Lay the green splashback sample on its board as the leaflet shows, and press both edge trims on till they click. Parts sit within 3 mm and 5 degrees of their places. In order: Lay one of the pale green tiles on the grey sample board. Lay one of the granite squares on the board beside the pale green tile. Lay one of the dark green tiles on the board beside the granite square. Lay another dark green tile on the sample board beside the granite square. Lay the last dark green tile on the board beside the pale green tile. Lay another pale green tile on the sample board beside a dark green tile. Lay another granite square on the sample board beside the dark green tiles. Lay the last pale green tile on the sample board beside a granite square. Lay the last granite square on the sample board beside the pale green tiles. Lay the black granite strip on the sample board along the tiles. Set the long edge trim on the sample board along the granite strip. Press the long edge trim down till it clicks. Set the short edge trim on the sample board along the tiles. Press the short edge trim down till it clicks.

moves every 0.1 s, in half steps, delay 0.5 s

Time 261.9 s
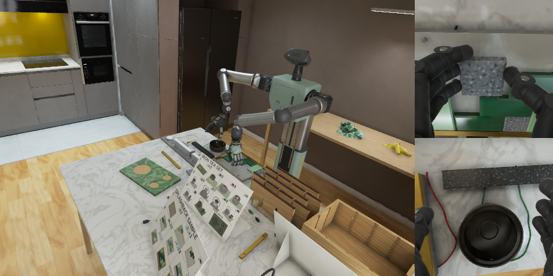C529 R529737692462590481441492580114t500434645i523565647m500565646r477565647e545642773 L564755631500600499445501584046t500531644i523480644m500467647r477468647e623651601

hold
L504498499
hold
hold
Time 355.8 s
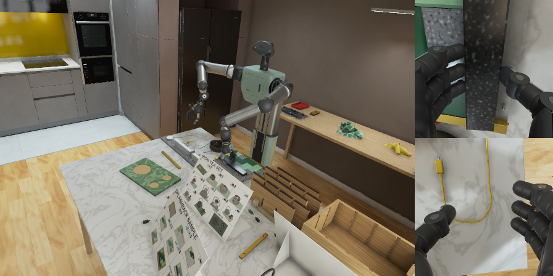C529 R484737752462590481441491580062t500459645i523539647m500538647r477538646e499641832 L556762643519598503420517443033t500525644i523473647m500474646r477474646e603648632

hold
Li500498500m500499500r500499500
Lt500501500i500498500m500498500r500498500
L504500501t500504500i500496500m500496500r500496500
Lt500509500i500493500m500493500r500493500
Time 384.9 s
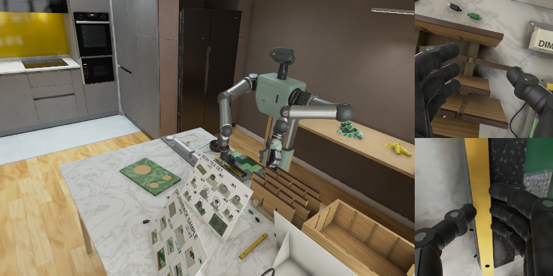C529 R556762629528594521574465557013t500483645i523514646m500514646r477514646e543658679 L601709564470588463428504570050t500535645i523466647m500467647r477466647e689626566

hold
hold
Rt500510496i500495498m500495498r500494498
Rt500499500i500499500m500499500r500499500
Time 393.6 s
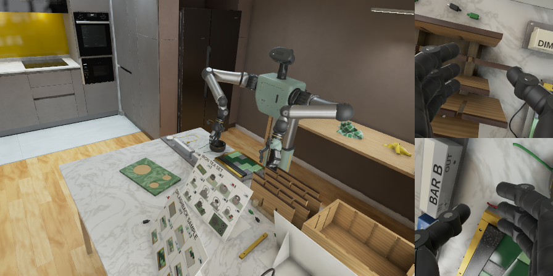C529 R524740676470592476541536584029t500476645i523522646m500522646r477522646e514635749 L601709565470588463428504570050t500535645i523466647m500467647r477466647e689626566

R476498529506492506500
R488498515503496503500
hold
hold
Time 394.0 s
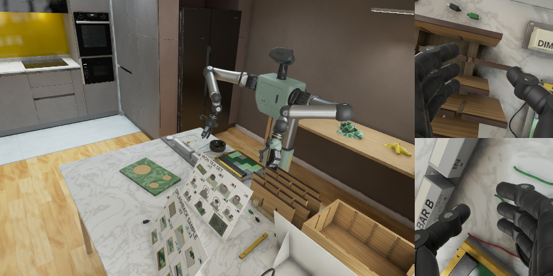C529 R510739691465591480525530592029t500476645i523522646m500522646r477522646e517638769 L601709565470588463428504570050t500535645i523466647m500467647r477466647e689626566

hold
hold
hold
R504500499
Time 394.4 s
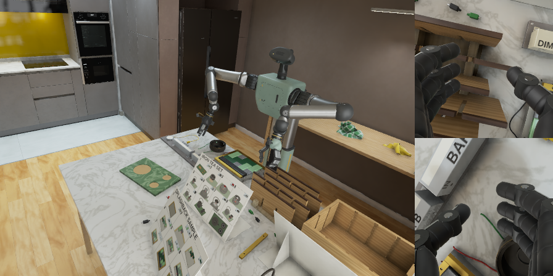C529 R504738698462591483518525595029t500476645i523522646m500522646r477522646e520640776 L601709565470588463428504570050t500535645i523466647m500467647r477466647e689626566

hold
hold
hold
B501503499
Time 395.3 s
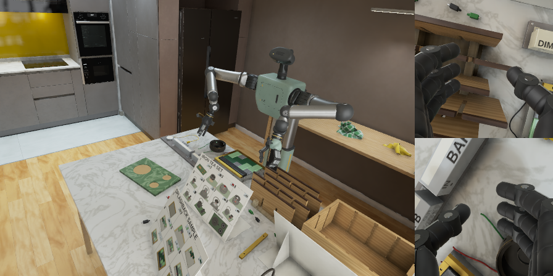C529 R504739698462591483518525595029t500476645i523522646m500522646r477522646e519640776 L601709565470588463428504570050t500535645i523466647m500467647r477466647e689626566

B523555468
B525558466
B525558465
B524556467
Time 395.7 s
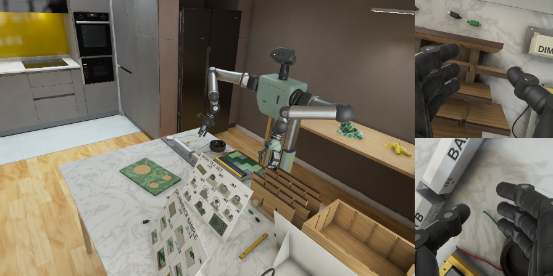C529 R505739697461591484521525594029t500476645i523522646m500522646r477522646e524640771 L598708561469588464430505572050t500535645i523466647m500467647r477466647e686626556

B522551470
B518544474
B515535479
B511526484
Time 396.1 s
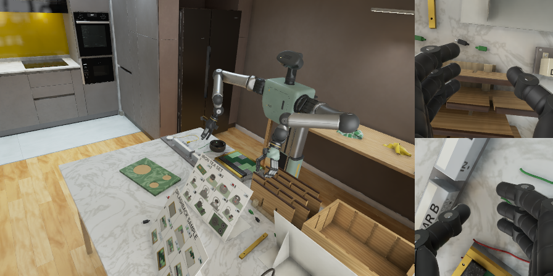C529 R511739683460591489530525592029t500476645i523522646m500522646r477522646e536640758 L590709538465588468438504578050t500535645i523466647m500467647r477466647e677626528

B506514491
hold
hold
R502498506
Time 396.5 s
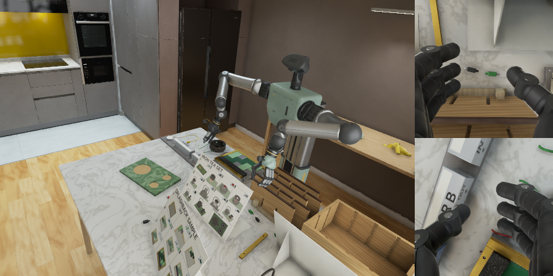C529 R515738671459591493539525589029t500476645i523522646m500522646r477522646e547640744 L580710520462588471446504584050t500535645i523466647m500467647r477466647e666626503

hold
hold
hold
hold
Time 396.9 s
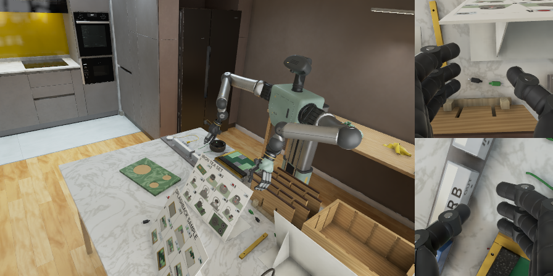C529 R516738668459591494542525588029t500476645i523522646m500522646r477522646e551640740 L576710515461588472448504586050t500535645i523466647m500467647r477466647e661626494

hold
hold
hold
B501497500
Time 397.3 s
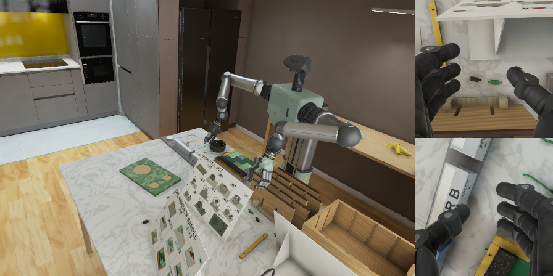C529 R516738669459591494541525587029t500476645i523522646m500522646r477522646e550640740 L576709516461588472448505586050t500535645i523466647m500467647r477466647e661626495

B504486500
B507471499
B510458499
B512451498
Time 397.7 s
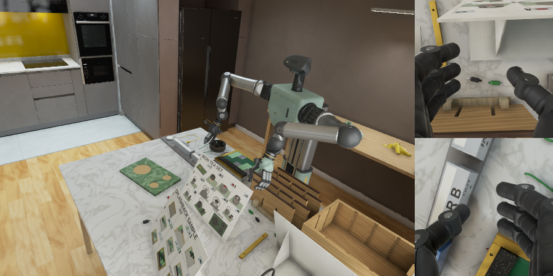C529 R516738669459591494541525588029t500476645i523522646m500522646r477522646e550640740 L576709515461588472448504586050t500535645i523466647m500467647r477466647e661626495

B512452498
B510461499
B507474500
hold
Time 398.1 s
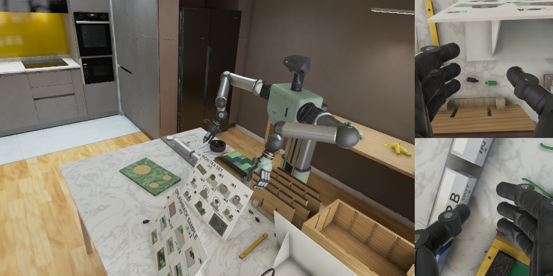C529 R513738672458591494541525588029t500476645i523522646m500522646r477522646e547640745 L573710518461588473448503586050t500535645i523466647m500467647r477466647e657626500

hold
hold
hold
hold
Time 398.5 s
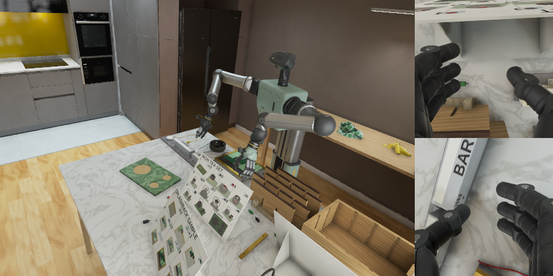C529 R499740693459591493542525587029t500476645i523522646m500522646r477522646e535640762 L558709540462588472449505586050t500535645i523466647m500467647r477466647e644626516

hold
hold
hold
hold
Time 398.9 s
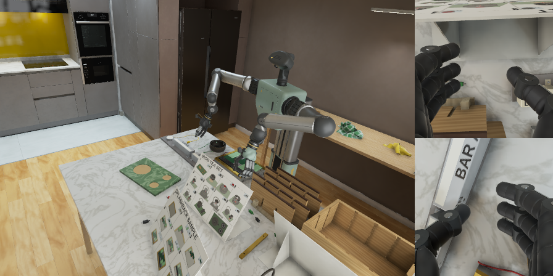C529 R500738692458591494542525588029t500476645i523522646m500522646r477522646e533640764 L559710538461588473449504586050t500535645i523466647m500467647r477466647e644627518

hold
L518500477500496500500t500503500i500498500m500498500r500498500
L531502456499492498500t500506500i500494500m500494500r500495500
L548506435499490496500t500509500i500491500m500491500r500492500
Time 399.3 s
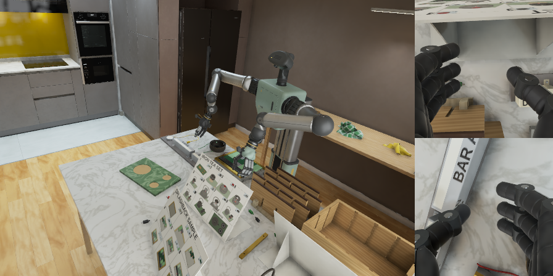C529 R498739694459591494542525587029t500476645i523522646m500522646r477522646e534640764 L557709540461588472449505586050t500535645i523466647m500467647r477466647e643626518

L559508419497488499500t500511500i500489500m500489500r500490500
L563512411498488501500t500512500i500489500m500489500r500489500
L562518414499488504500t500510500i500492500m500491500r500491500
L560526414499488509500t500506500i500495500
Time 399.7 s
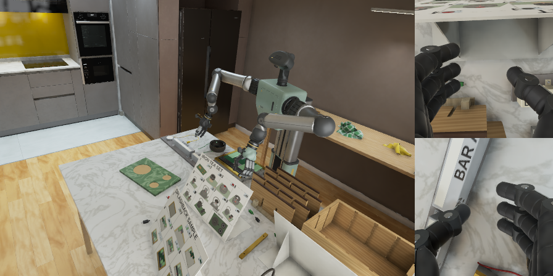C529 R499738693459591494542525587029t500476645i523522646m500522646r477522646e533640764 L559709537462588472448504585051t500535645i523466647m500466647r477466647e645627518

L559532419499490511500
L555532426500492513500
L551530432498492513500e577542540
L538522449498494511500e553524531
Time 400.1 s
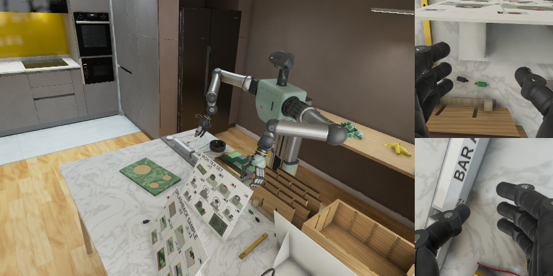C529 R499738693459591494542525587029t500476645i523522646m500522646r477522646e533640764 L570711520465588468441506580073t500546645i523455647m500455647r477455647e663638518

L525512468499496509500
L512506485
hold
hold
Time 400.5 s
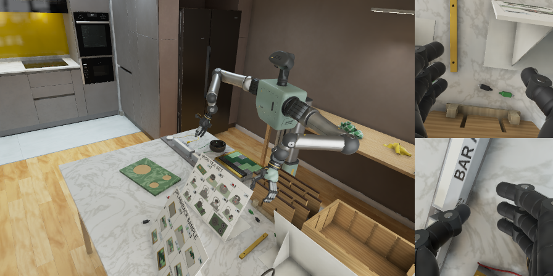C529 R499738693459591494542525587029t500476645i523522646m500522646r477522646e533640764 L583718502461586466435501576084t500551645i523450647m500450647r477450647e684652525

hold
hold
hold
L501496502
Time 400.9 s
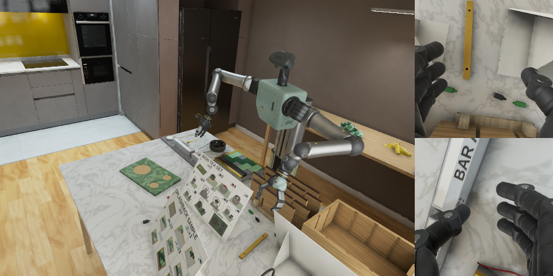C529 R499738693459591494542525587029t500476645i523522646m500522646r477522646e533640764 L588722493457583464432497574084t500551645i523450647m500450647r477450647e693656530

L499496503
hold
hold
L501498504
hold
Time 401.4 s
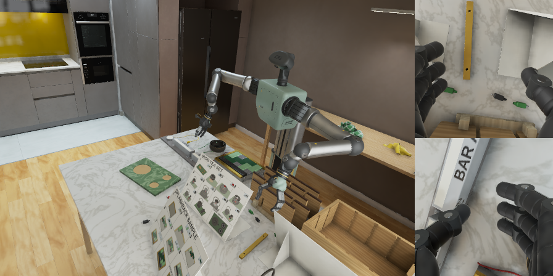C529 R499738693459591494542525587029t500476645i523522646m500522646r477522646e533640764 L588722493457583464432497574084t500551645i523450647m500450647r477450647e693656530

L503506503503500497500
L504522505508500491500
L503534508513500487500
L503542509516500484500
L503542509516500484500
L503542509516500484500
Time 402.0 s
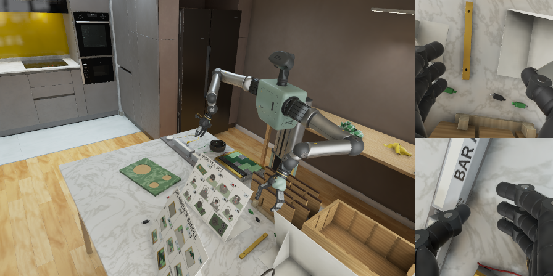C529 R499738693459591494542525587029t500476645i523522646m500522646r477522646e533640764 L588722493457583464432497574084t500551645i523450647m500450647r477450647e693656530

L500546506514502485500
L494548500512500485500
L489550493513500487500
L484546489509500490500
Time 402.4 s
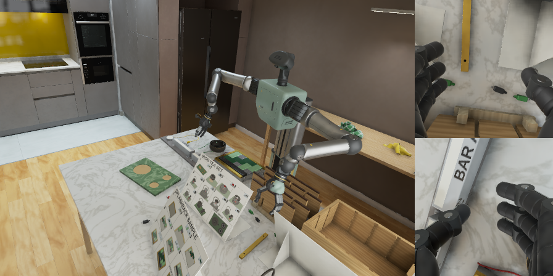C529 R499738693459591494542525587029t500476645i523522646m500522646r477522646e533640764 L588729495465589472432497573084t500551645i523450647m500450647r477450647e687652526

L482544485506500492500
Re497500499 L480542486506500494500e437500488
L482540485506500494500
L483538482504500494500
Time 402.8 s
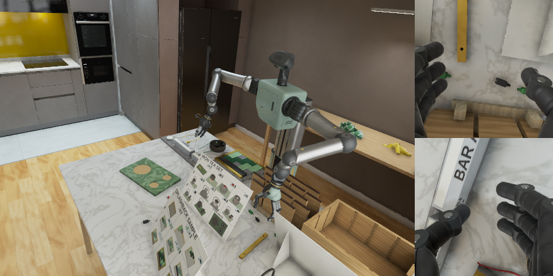C529 R499738693459591494542525587029t500476645i523522646m500522646r477522646e533640764 L588740496475595482432497573084t500551645i523450647m500450647r477450647e675647521

L480532479503500497500
L484530478503500497500
L485526475503500497500
L487522475503500497500
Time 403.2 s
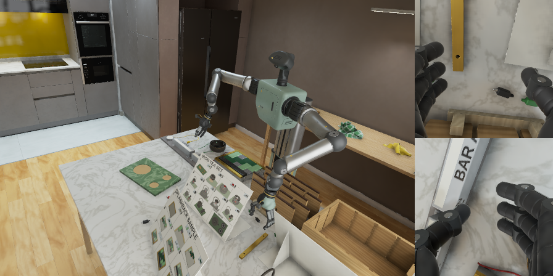C529 R499738693459591494542525587029t500476645i523522646m500522646r477522646e533640764 L583751493482598488432496573084t500551645i523450647m500450647r477450647e661645517

L489516474503500495500
L490512476504500494500
L490506478506500494500
L493504479506500494500
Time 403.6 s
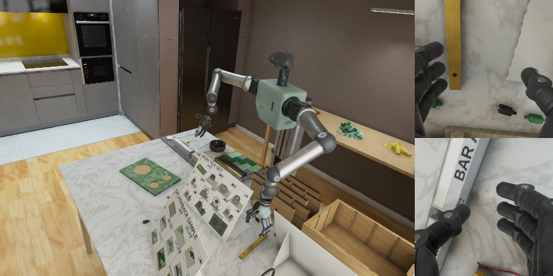C529 R499738693459591494542525587029t500476645i523522646m500522646r477522646e533640764 L579759488486599492432496573084t500551645i523450647m500450647r477450647e649647516

L493502479506500492500
L495502480506500492500
L495508485506500494500
L497518491
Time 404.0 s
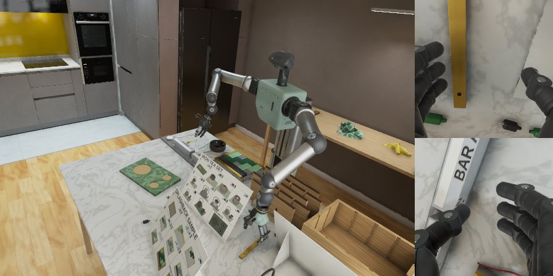C529 R499738693459591494542525587029t500476645i523522646m500522646r477522646e533640764 L576763482489599495432496573084t500551645i523450647m500450647r477450647e638649517

L499524496501500497500
L502524499
L501516502
L503506501
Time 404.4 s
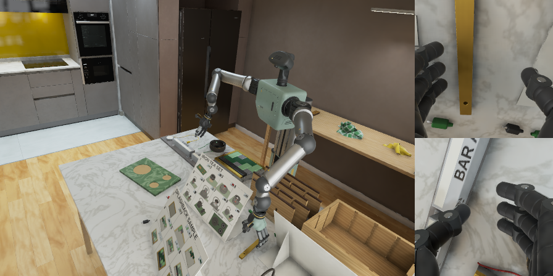C529 R499738693459591494542525587029t500476645i523522646m500522646r477522646e533640764 L574765478495600501431496573084t500551645i523450647m500450647r477450647e627652519

hold
hold
Li500499500
Lt500494500i500503500m500503500r500503500
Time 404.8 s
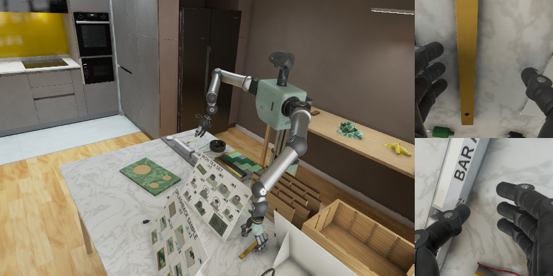C529 R499738693459591494542525587029t500476645i523522646m500522646r477522646e533640764 L574770476498600503431496573084t500551645i523450647m500450647r477450647e620657522

L501498502t500493500i500505500m500505500r500504500
Lt500496500i500505500
Li500505500m500505500r500504500
Lt500499500i500505500m500505500r500504500
L501496504i500505500m500505500r500505500
